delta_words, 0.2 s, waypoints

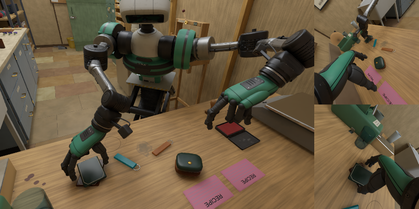R -182 437 330, -1 100 -1, -83 -1 -55, 79, tips 15 -2 124, 24 92 126, 6 92 126, -10 41 60, -22 41 54. L 206 263 357, 0 100 0, 99 0 15, 96, tips 15 9 124, 24 -102 126, 6 -103 126, -10 -40 66, -22 -39 59. Camera 462, 3 52 85, 100 -5 0

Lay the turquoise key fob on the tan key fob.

R ccw 1 open 1t501501500i501500500m500501500r500499503l501499503 L tipaway 0t500501500i500499500m500500500r500500500l500500500
